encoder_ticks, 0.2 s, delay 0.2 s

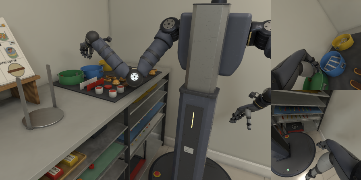R joints -52 30 1 130 50 -63 -34, 118 -202 663, -38 7 -92, 63 74 -21, 96, tips 15 -12 123, 21 106 124, 4 106 125, -13 107 122, -28 104 102. L joints -39 17 119 104 70 -81 -29, -62 710 973, 21 33 -92, -52 -76 -39, 0, tips 14 -40 124, 22 -49 125, 4 -49 125, -13 -51 122, -27 -53 109. Torso joints 651. Base. Camera -974 -154 1253, 80 46 -39, 50 -87 0
1452,2388,2058,3523,2612,1331,1663,96,15,-12,123,21,106,124,4,106,125,-13,107,122,-28,104,102,1600,2236,3408,3232,2848,1132,1714,0,14,-40,124,22,-49,125,4,-49,125,-13,-51,122,-27,-53,109,651,0,0,2048

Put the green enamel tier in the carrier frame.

1452,2388,2058,3524,2612,1331,1664,96,15,-12,123,21,106,124,4,106,125,-13,107,122,-28,104,102,1590,2235,3417,3149,2873,1145,1633,24,14,-25,124,22,-68,126,4,-65,125,-13,-64,122,-27,-67,109,651,0,0,2048
